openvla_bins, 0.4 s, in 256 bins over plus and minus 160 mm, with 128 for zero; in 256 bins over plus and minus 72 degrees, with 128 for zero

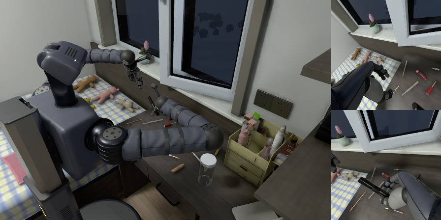R -48 1 1223, -55 36 75, 72 -26 65, 12, tips 15 32 124, 24 58 125, 6 59 125, -10 43 56, -22 42 51. L -144 -144 1270, 21 85 48, 15 45 -88, 33, tips 14 -23 124, 24 -71 125, 6 -71 125, -10 -40 66, -21 -39 59. Base. Camera 880, 0 -82 -57

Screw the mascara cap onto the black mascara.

108 129 132 145 150 126 0 128 128 128 128 128 128 128 128 128 128 128 128 128 128 128 125 144 122 84 106 107 87 128 128 128 128 128 128 128 128 128 128 128 128 128 128 128 128 128 128
